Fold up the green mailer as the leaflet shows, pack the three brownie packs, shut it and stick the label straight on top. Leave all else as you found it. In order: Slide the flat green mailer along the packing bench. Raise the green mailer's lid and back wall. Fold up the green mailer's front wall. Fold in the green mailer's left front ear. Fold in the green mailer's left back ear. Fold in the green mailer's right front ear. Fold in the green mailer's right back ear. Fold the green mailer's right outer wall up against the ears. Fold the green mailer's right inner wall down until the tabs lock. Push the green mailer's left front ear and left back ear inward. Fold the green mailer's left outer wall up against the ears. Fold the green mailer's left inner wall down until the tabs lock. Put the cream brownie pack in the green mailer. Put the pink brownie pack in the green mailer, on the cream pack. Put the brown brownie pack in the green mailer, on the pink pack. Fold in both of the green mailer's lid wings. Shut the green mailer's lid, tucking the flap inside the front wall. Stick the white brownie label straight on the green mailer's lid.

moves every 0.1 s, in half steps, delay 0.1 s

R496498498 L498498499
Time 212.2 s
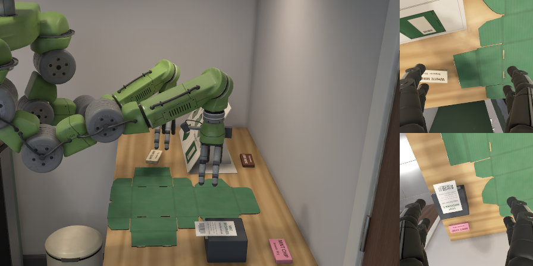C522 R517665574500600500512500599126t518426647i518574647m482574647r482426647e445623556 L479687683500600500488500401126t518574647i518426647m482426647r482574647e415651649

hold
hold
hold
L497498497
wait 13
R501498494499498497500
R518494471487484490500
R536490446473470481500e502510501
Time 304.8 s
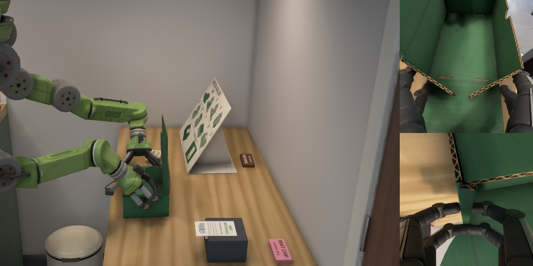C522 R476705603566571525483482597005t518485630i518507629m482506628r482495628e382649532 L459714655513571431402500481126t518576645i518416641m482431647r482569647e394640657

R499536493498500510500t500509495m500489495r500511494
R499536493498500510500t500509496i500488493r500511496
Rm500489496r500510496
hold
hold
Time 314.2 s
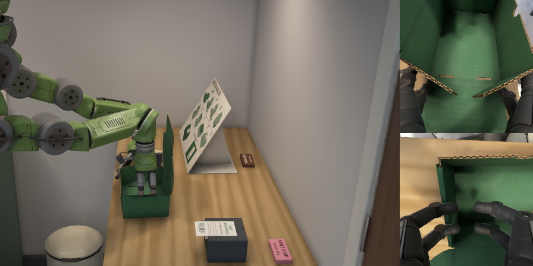C522 R468703609503600500484501599021t519482628i518519630m482519631r482482630e410634558 L460715655512571431402498481126t518588640i518417642m482430646r482562647e396639658

Rt499499504 Li500503501m500504501
Lt501488506i500506503m500505501r500500498
Rt500498504 Lt500480510i500508504m500505502r500498500
Rt500498505r500499502 Lt500480509m500506502r500497502
Rt500497505 Lt500480508i500507503r500495504
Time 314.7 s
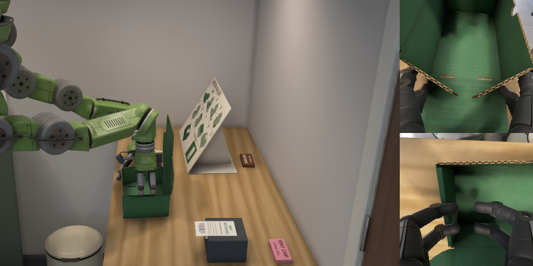C522 R468704609503600499484501599020t518482629i518519630m482519631r482481630e410634558 L460715655513571431402499480126t519580644i518418643m482431646r482564645e396640658

Rr500499501 Lt499480507r500494504
Lt499480507m500508503r500494504
Rt500497504
hold
hold
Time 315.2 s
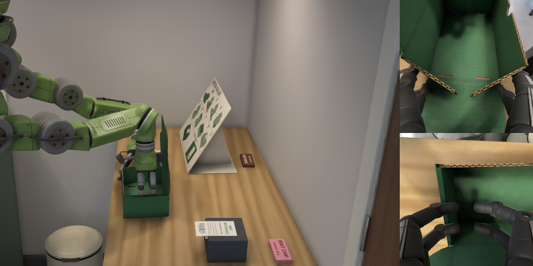C522 R468703609503600499484501599021t518482630i518519630m482519631r482481631e411634558 L460715655511571430402498481126t518577646i518418643m482429646r482561648e396639658

Rr500499500
hold
Rt501496504
hold
Lt500507496m500503500r500503497
Rt500496505r500501500 Lt500514492r500506496
Lt500517489m500503500r500506496
Lt500510493m500503500r500504497
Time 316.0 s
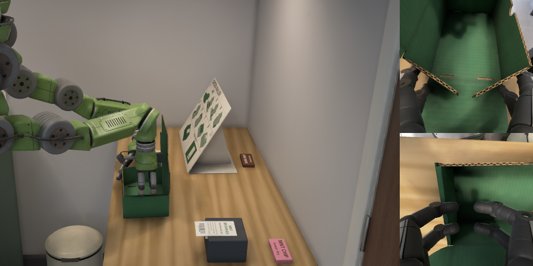C522 R469703609502600499484501599021t519481630i518519630m482519631r482481631e411634558 L461715655513571431402498481126t518587640i518421644m482431646r482565645e396639658

Lt500499501r500501500
Lt500493505m500501500r500498502
Lt500493505m500499501r500494504
hold
Rt499495504
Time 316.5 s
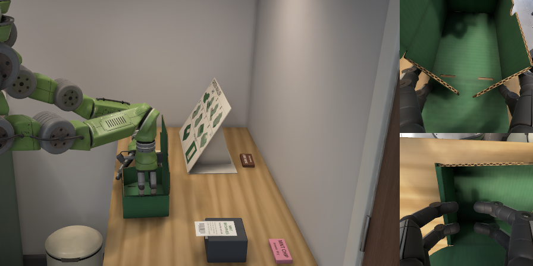C522 R469703609502600499484501599021t519481631i518519630m482519631r482481631e411634558 L461715655513571431402499480126t518586641i518421644m482432647r482565645e396640658

hold
hold
hold
R498498494t500496504
R497478487
R493478467
